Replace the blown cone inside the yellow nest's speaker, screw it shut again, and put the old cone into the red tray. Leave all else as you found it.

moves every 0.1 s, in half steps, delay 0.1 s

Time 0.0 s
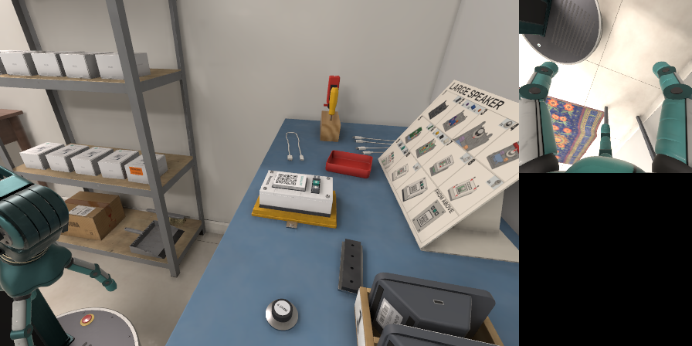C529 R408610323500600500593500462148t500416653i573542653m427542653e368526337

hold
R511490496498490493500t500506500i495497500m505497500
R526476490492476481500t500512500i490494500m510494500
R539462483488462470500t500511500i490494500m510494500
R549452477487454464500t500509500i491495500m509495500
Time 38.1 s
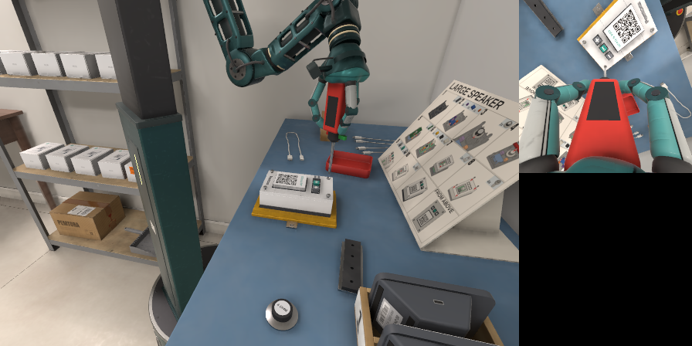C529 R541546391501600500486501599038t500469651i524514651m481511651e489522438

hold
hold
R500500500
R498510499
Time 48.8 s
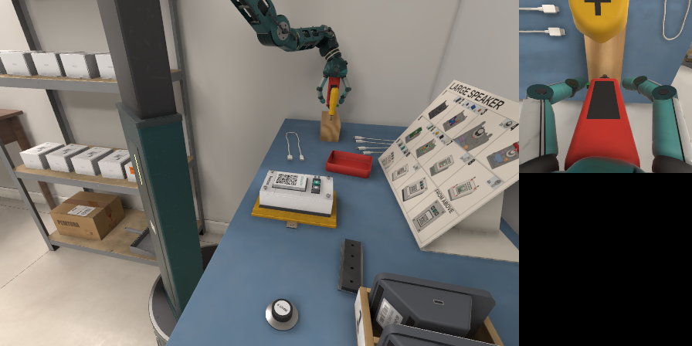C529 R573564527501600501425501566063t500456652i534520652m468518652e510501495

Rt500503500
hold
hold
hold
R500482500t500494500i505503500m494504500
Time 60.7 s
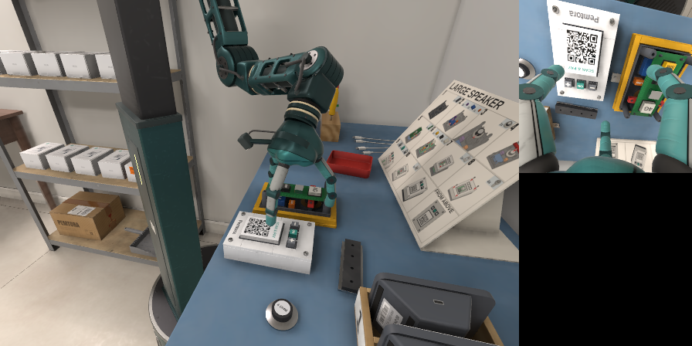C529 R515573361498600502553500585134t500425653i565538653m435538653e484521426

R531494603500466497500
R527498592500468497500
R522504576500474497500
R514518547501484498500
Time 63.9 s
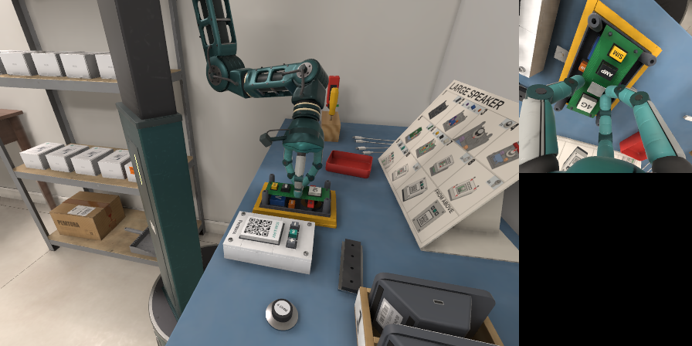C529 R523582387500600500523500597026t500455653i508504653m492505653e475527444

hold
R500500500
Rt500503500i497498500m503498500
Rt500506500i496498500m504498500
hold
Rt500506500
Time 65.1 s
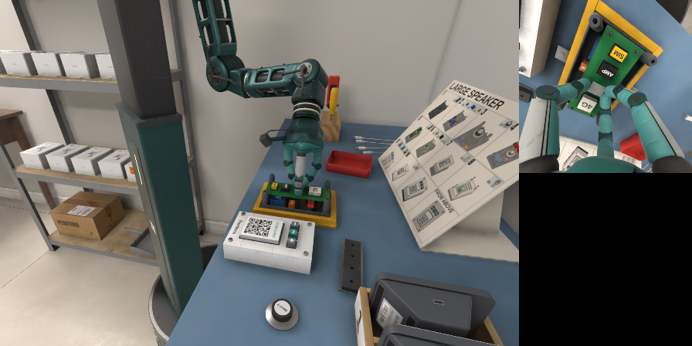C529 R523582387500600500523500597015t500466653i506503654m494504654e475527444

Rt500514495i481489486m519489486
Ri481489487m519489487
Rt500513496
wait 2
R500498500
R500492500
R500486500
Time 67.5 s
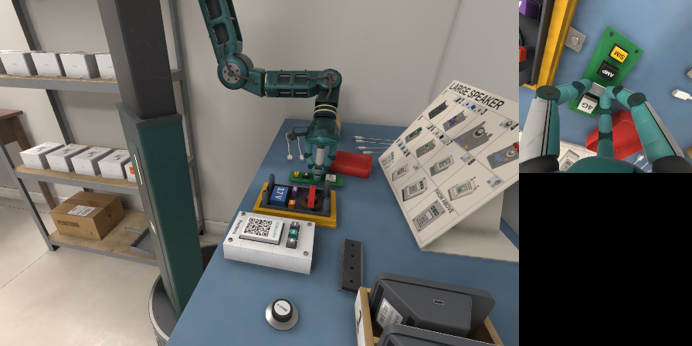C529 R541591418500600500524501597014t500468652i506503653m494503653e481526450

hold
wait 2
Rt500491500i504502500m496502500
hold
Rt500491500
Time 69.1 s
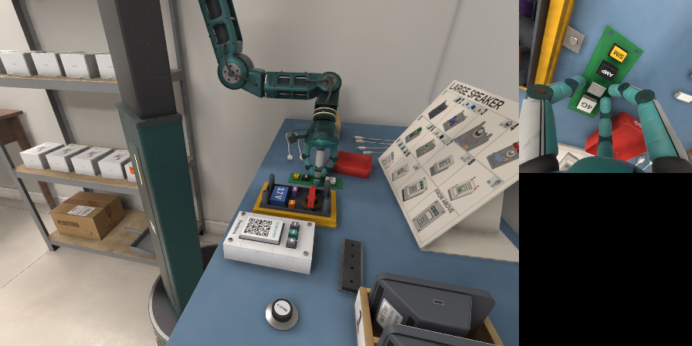C529 R541592418500600500524501597031t500457652i512507652m488507652e481526450

R500478500
R500470497
R498456483498508499500
R496446463498516496500
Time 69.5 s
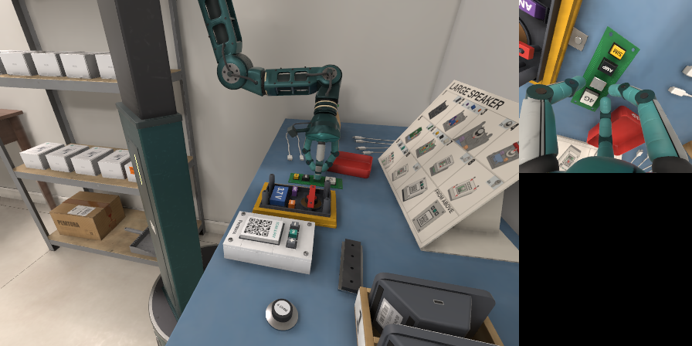C529 R541587418500600499524501597031t500457652i512507652m488507652e481526450

R494442437498528493500
R492444413499538492500
R489460397500542490500
R487478393500540490500
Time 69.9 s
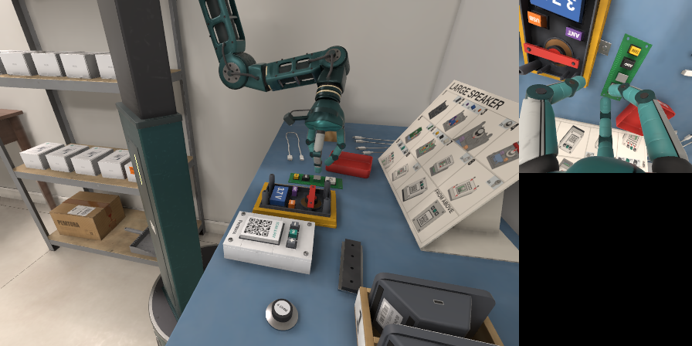C529 R540575403505600498545499589031t500457652i512507652m488507652e483525446

R485494399500536490500
R487504413501530488500
R490516441502520491500
R495524468501512496500
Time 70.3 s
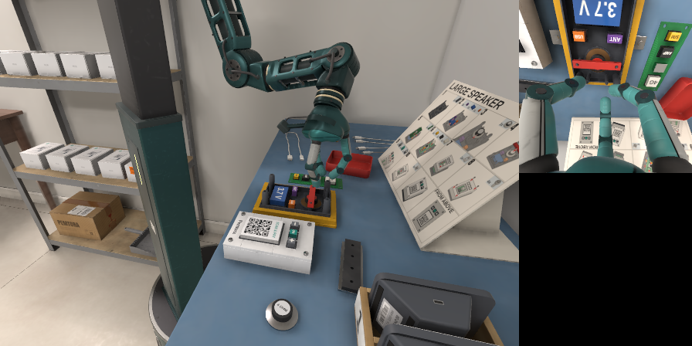C529 R537574383513599498566493575031t500457652i512507652m488507652e487523437

R499516489
R500506497
hold
hold
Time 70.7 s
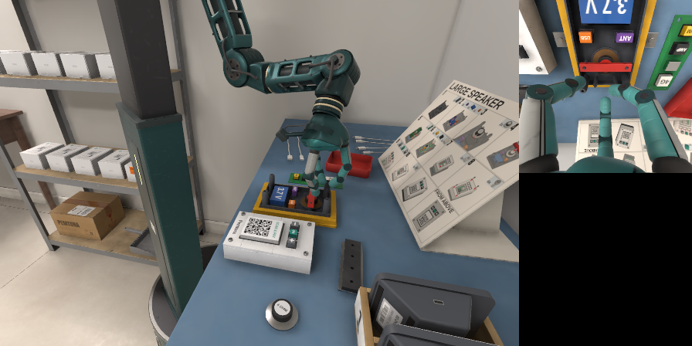C529 R537577380514599497568493573031t500457652i512507652m488507652e488522434

Rt500485500i511506500m489506500
Rt500478500
Rt500480500i516509504m484509504
Rt500490500i519511504m481511504
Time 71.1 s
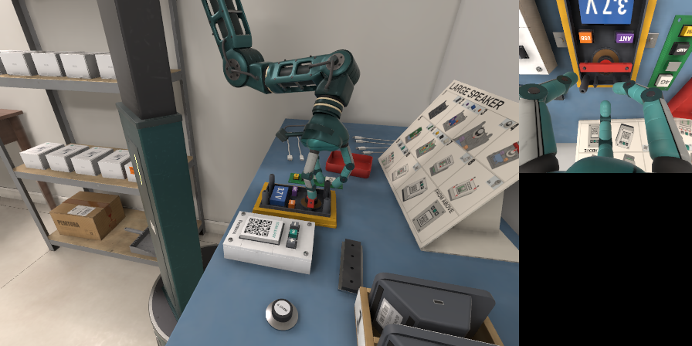C529 R537577380514599497568493573055t500441653i521512652m479512652e488522434

Ri518511503m482511503
Ri516509500m484509500
Ri514508498m486508498
Ri514508498m486508498
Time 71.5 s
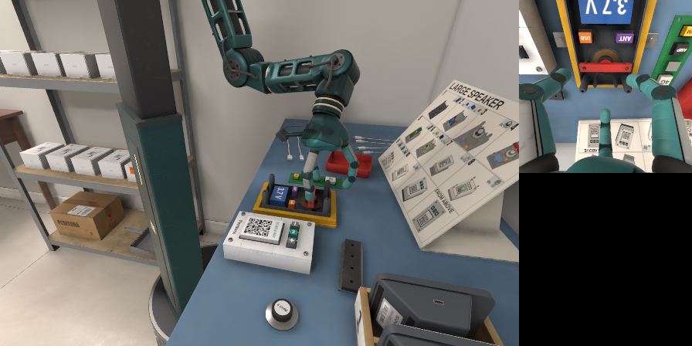C529 R537577380514599497568493573090t500435653i541524656m459524656e488522434

Ri514508497m487508497
hold
hold
hold
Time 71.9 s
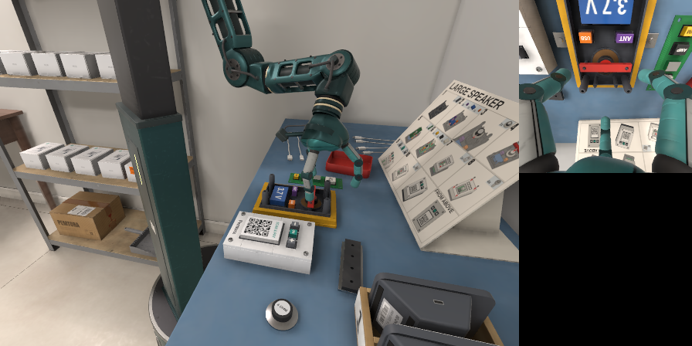C529 R537577380514599497568493573112t500435653i556532653m445532653e488522434

R502518501
R502536501
R500540500
R500530500
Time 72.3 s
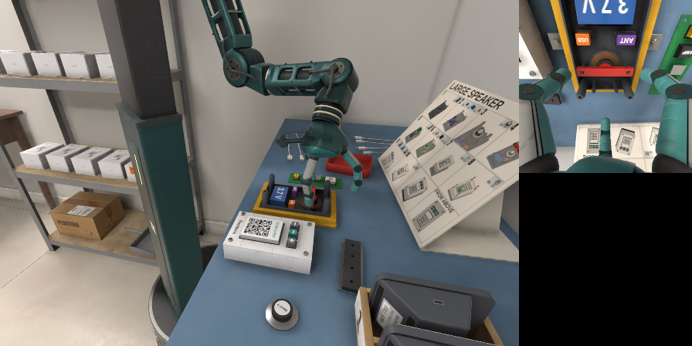C529 R537582380514599497568493573114t500435653i557533652m444532652e488522434

R500516500
hold
hold
Rt500506500i497499500m503498500
R499500502t500508500i493496500m507496500
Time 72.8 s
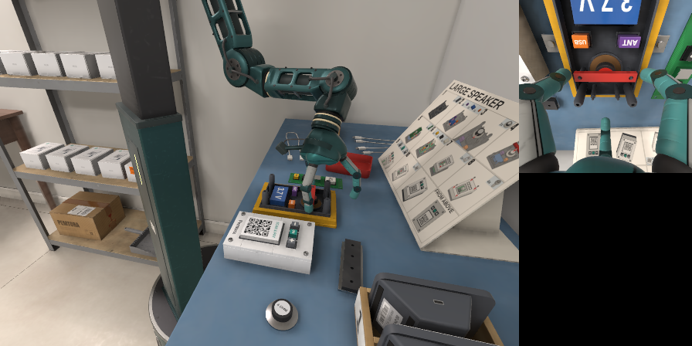C529 R537585380514599497568493573114t500435653i557533652m444532652e488522434

Ri489494500m510494500
Rt500506500i495497500m505497500
Rt500495500i500500501m504498500
Rt500501500i494496500m505497500
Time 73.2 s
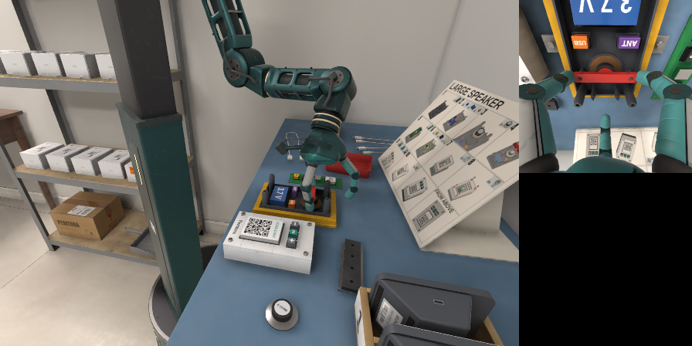C529 R537585380514599497568493573099t500441653i551529652m452528652e488522434

Rt500507500i486492499m512493499
Rt500516499i479488497m518490497
hold
Rt500519499i478487497m512493498
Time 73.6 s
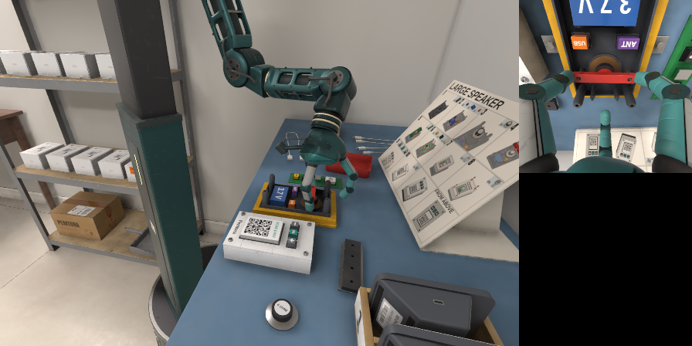C529 R537585380514599497568493573086t500441652i548528652m466520651e488522434

Rt500515499i482490498m503498500
Rt500511500i486492499m496502502
Rt500509500i489493500m492505502
Rt500506500i491495500m490506502
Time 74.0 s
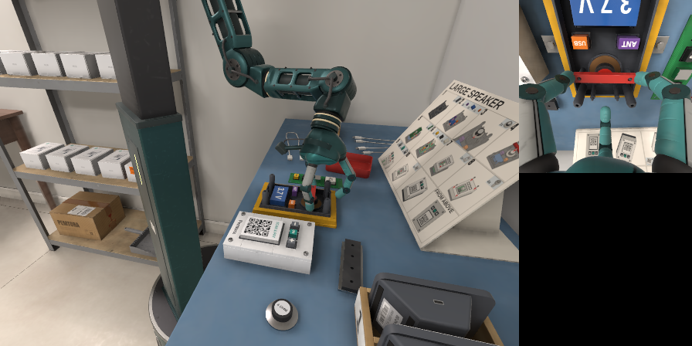C529 R537585380514599497568493573083t500441652i548528652m470518651e488522434

R500492500t500505500i492495500m492505501
R500486500t500504500i493496500
R500482500t500507500i491494500m499501500
R497480500t500511500i486492499m505497499
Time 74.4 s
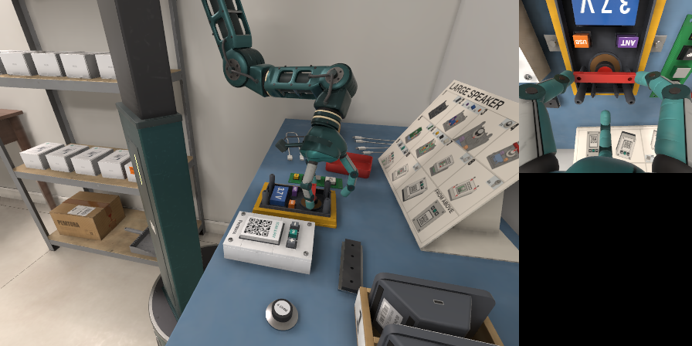C529 R537583380514599497568493573091t500441652i549528653m461523652e488522434

R477484507t500515499i480488497m511494497
R452490513t500517499i479488497m512493498
R438498517500498500500t500514499i482489498m506497499
R435502518t500511500i486492499m497502501
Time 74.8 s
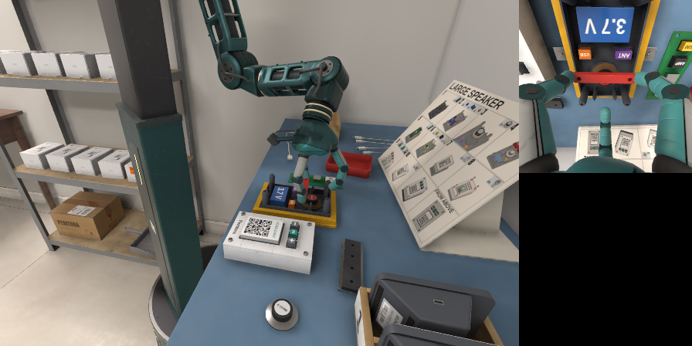C529 R530580382514599497568493573082t500441652i548528652m471517650e484524437

R445510515498498499500t500509500i489493499m492504502
R463516512t500507500i491494500m491505502
R483522505t500506500i492495500m493504501
R494522501t500505500i493496500m495503500
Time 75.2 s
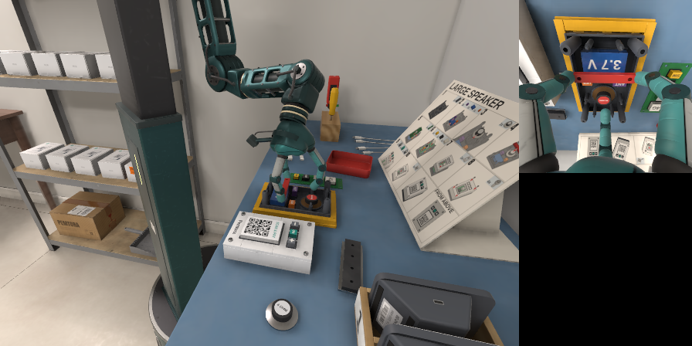C529 R520583385515599497567493574088t500441652i549528653m464521652e474527443

R500514500t500506500i492495500m498501500
Rt500509500i487492499m503498500
Rt500513500i482490498m509495499
Rt500516499i480488497m511494498
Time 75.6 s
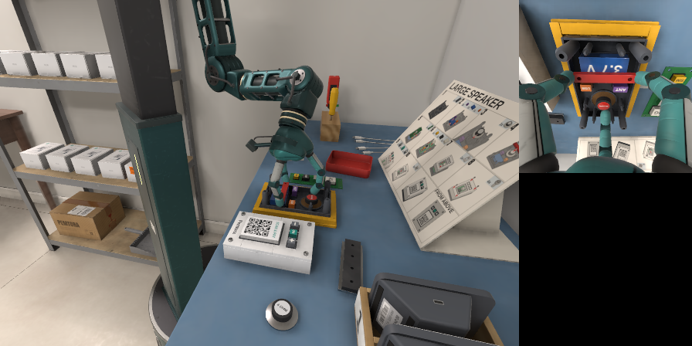C529 R520585385514599497567493574089t500441652i549528653m462522652e474527444

Rt500511500i486492499m505497499
Rt500504500i495497500m497502500
Rt500499500i501500500m492504501
Rt500498500i501501500m492504501
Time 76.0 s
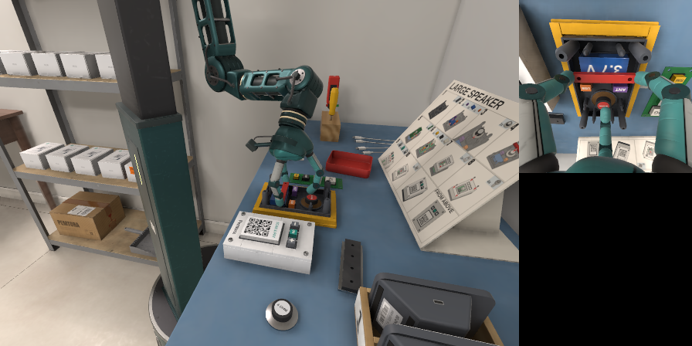C529 R520585385514599497567493574086t500441652i549528653m468519651e474527444

Rt500498500i502501500m494503501
Rt500498500i502501500m496503500
Rt500495500i505503500m493504500
Rt500493500i507504500m486508500
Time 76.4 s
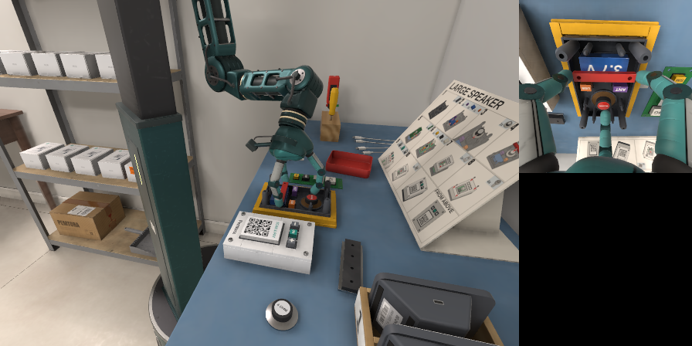C529 R520585385514599497567493574095t500438652i551530653m460523652e474527444

Rt500496500i505503500m485509501
Rt500501500i501501500
Rt500503500
hold
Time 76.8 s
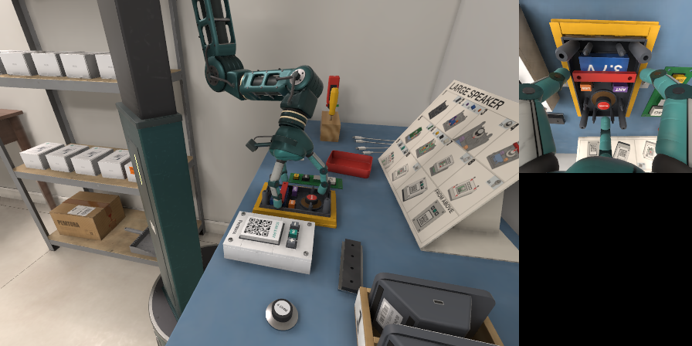C529 R520585385514599497567493574113t500434652i556532653m445531653e474527444

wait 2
R500488500
R504476498502500501500
R521470493502500507500
R540472488503502515500
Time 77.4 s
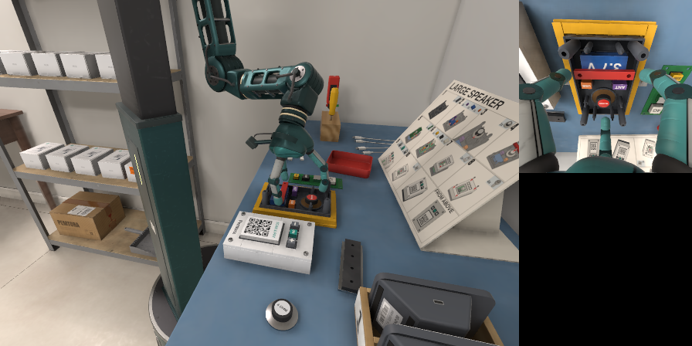C529 R520583385514599497567493574112t500435652i556532653m445532653e474527443

R550486486504502521500
R548498484505502519500
R530502491503502512500
hold
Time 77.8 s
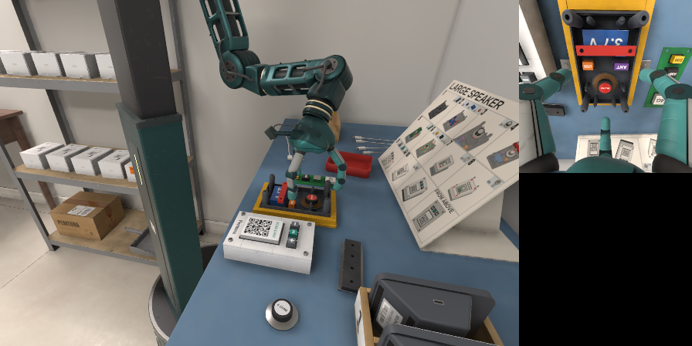C529 R529580382502600500568499573112t500435652i556532653m445532653e487522435

hold
hold
hold
hold
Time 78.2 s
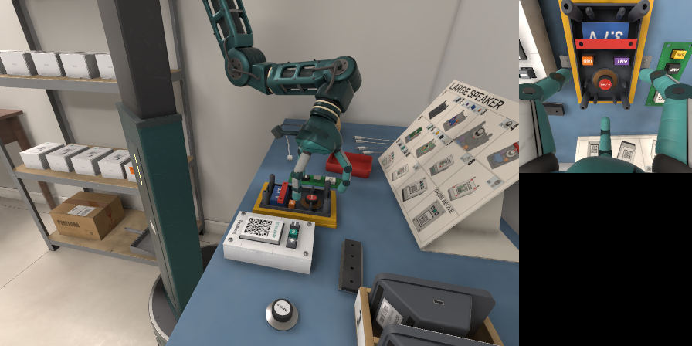C529 R530579382500600500569500573112t500435652i556532653m445532653e489521434

Rt500524500i481489500m519489500
Rt500528500i480489500m520488500
Rt500527500i481489500m519489500
Rt500515499i485491499m516491499
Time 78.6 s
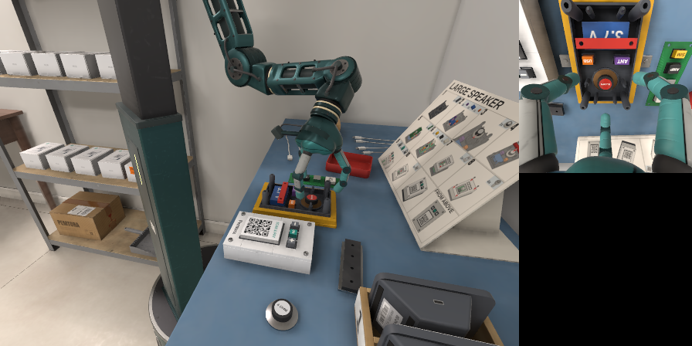C529 R530580382500600500569500573080t500454653i543525653m458525653e489521434

Rt500507500i489494500
hold
hold
hold
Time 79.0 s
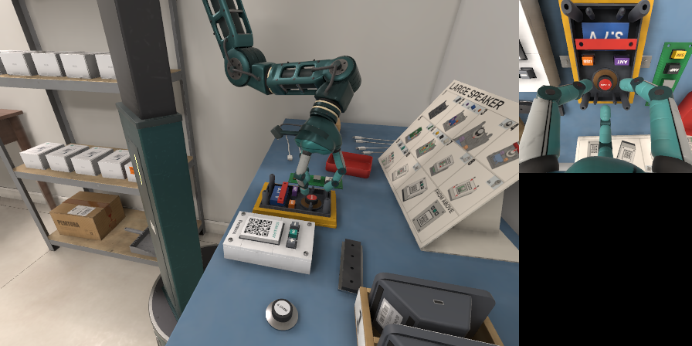C529 R530579382500600500569500573048t500468653i528516653m472516652e489521434

hold
R500516500t500503500i497498500m502499500
R500530500t500504499i495497498m504497499
R501534498t500512496i485491494m514492495
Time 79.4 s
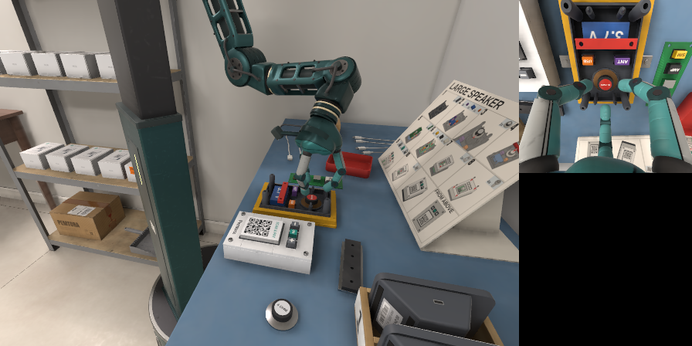C529 R530581382500600500569500573045t500469653i527516653m473515652e489521434

R501528498t500503499i497498499m503499499
R500524500t500498501i503502501m498501501
R500520500i507504503
Rm496502502
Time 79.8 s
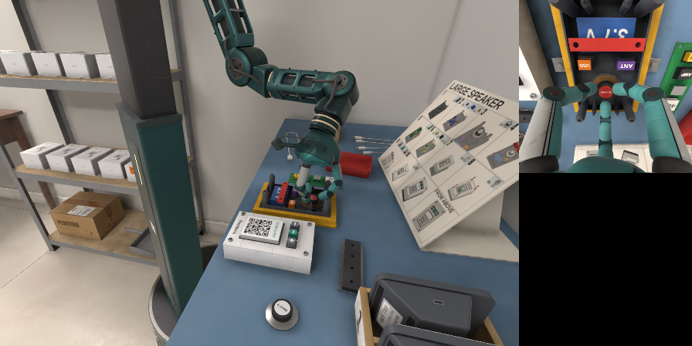C529 R530587382500600500569500573032t500475651i520512651m479512651e490521433

hold
R499500502
hold
hold
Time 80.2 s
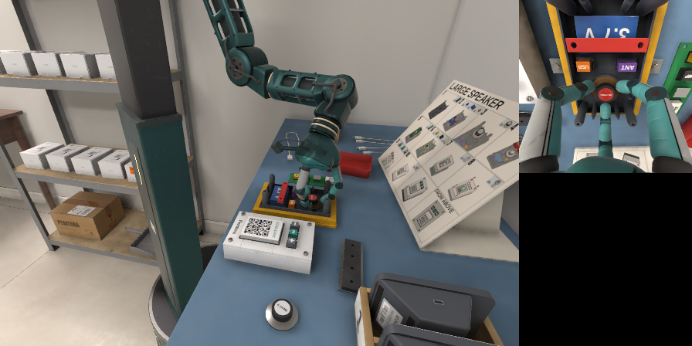C529 R530588382500600500569500573039t500472652i524514652m476514652e490521433

hold
Rt500505500i496498500m504497500
hold
Rt500505500i496498500m505497500
Rt500505500i496498500m505497500
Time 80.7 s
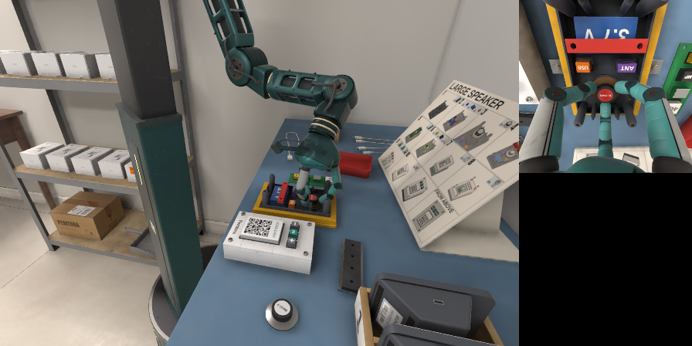C529 R530589382500600500569500573032t500476652i521512652m479512653e490521433

Rt500505500i496498500m505497500
Rt500501499i499499499m502499499
Rt500505497i494496497m507496496
Rt500509495i489493494m512493493
Rt500511495i486492493m515492492
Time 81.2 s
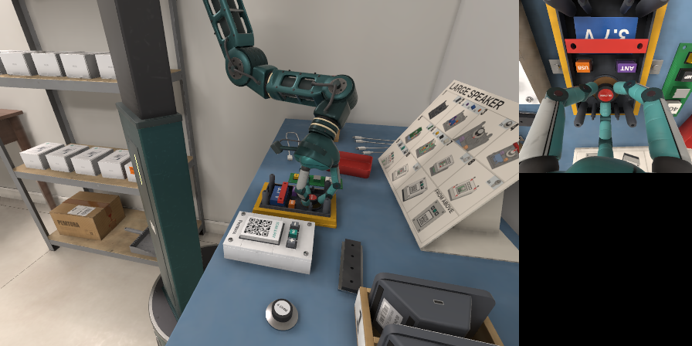C529 R530589382500600500569500573028t500478652i520511652m481511653e490521433

Rm514492493
Rt500510496
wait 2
R500494500
R500488500
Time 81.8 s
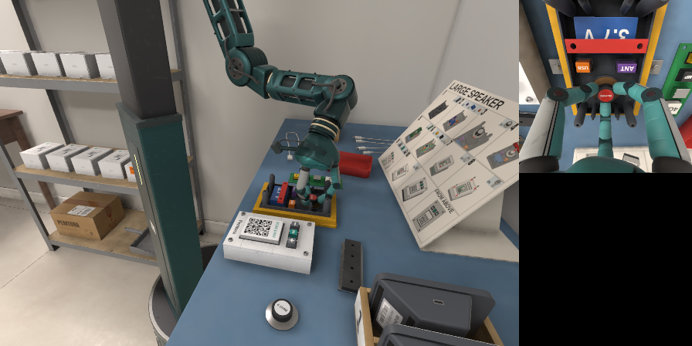C529 R530589382500600500569500573027t500479652i519511652m481511652e490521433

R500482500
R500474500
R500462500
R502452501
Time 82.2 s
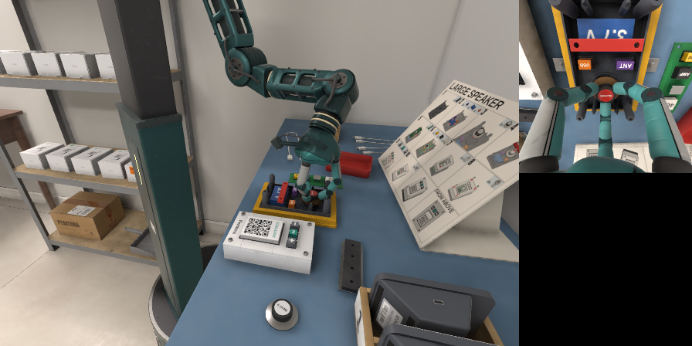C529 R530585382500600500569500573027t500479652i519511652m481511652e489521434

R503436505501494498500
R512424514501486498500
R530428539502464501500
R550438565502442501500
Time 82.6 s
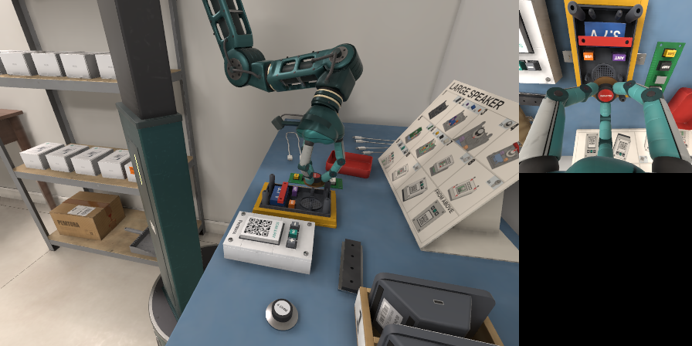C529 R531572383501600500565499576027t500479652i519511652m481511652e489522435

R558446579502430501500
R558448581500428500500
R558448581501428498500
R558448579503430500500
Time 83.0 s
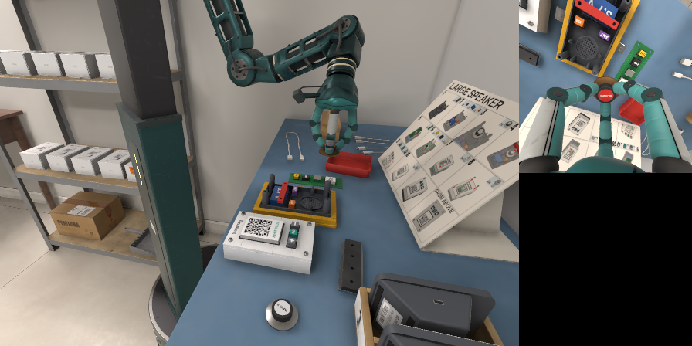C529 R543559398499600500524500597027t500479652i519511652m481511652e490523441

R559448577503430500500
R558446579501430498500
R556446580501430498500
R556448580501430498500
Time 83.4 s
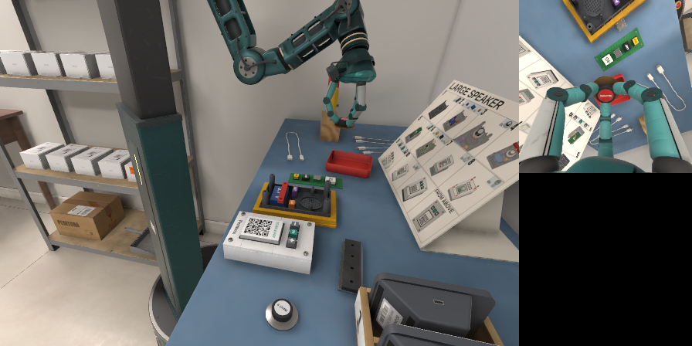C529 R555548415499600501472499596027t500479652i519511652m481511652e494522446

R553452575500434497500
R546456564500442497500
R534466550501454498500
R526474535501468498500
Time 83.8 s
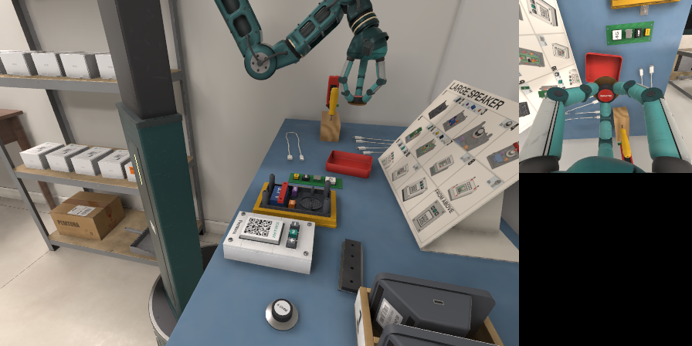C529 R566538431500600499430500572027t500479652i519511652m481511652e501519450

R514488518500482500500
R505496507
R500500500503500500500
hold
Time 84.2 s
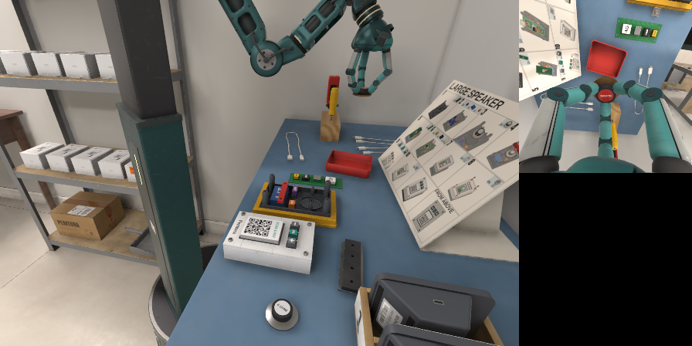C529 R570535436500600499420500560027t500479652i519511652m481511652e504518451

hold
hold
R499506502e499506502
R499518502e499518502
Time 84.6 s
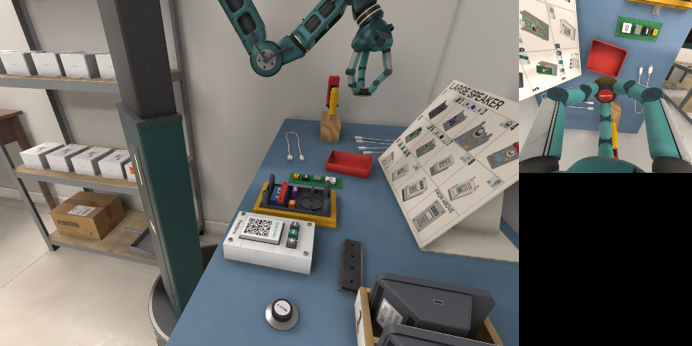C529 R570534436500600501420500560027t500479652i519511652m481511652e504518450

R500530500e502532501
R500542500e500542500
R500550500e496546502
R500554500e494546501
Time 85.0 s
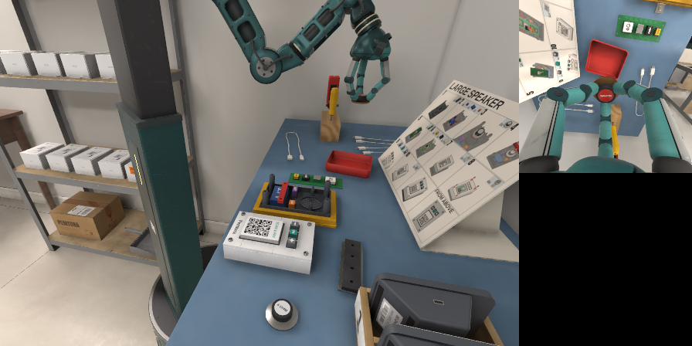C529 R570541436500600501420500560027t500479652i519511652m481511652e503524450

R500548500e497544500
R500542500e500542500
R500540500e502542501
R500540500e502542501
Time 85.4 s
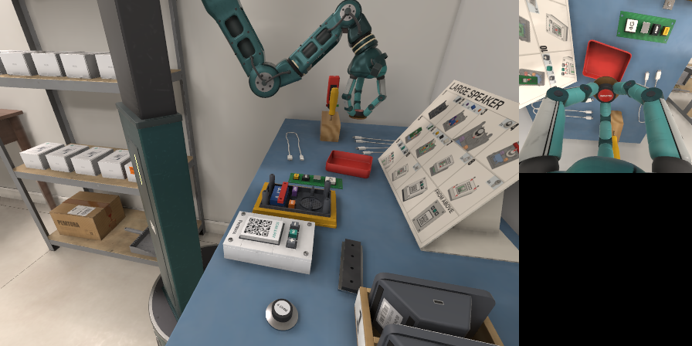C529 R570551436500600501420500560027t500479652i519511652m481511652e503533450

R500540500e502542501
R500540500e502542501
R500542500e500544500
R500544500e500544500
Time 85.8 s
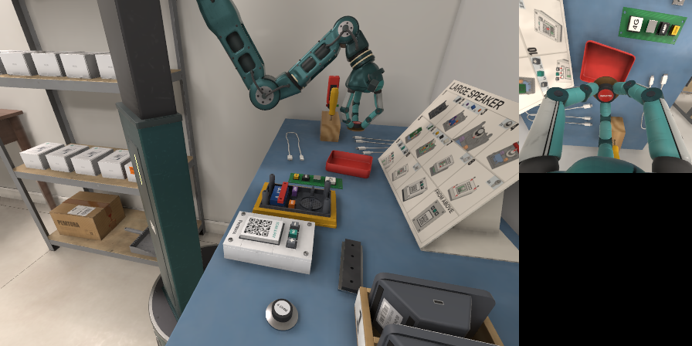C529 R570560436500600501420500560027t500479652i519511652m481511652e503542450

R500542500e502542501
R500542500e500542500
R500540500e502542501
R499534502e504540501
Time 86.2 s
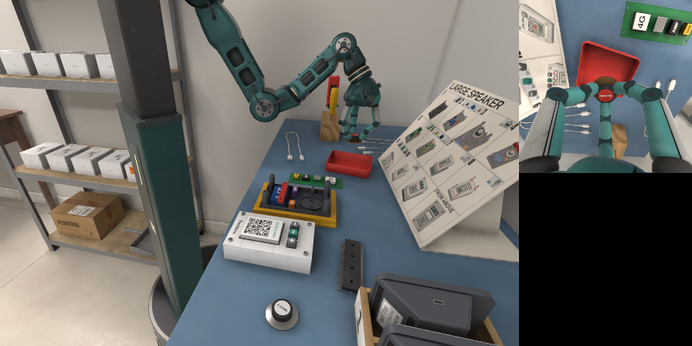C529 R570570436500600501420500560027t500479652i519511652m481511652e503551450

R499522502e507532501
R500508500
hold
hold
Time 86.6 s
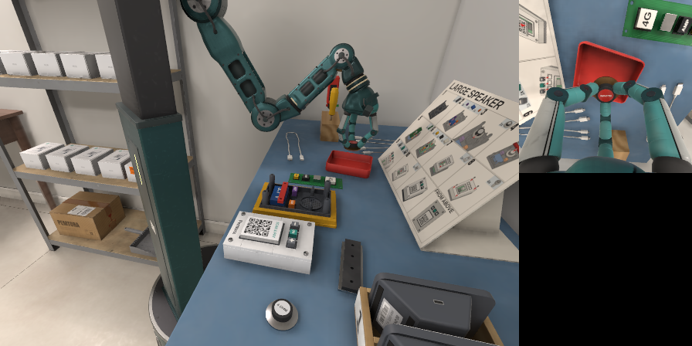C529 R570575436500600501420500560027t500479652i519511652m481511652e504558450

hold
hold
R501512498499500502500
R500522497
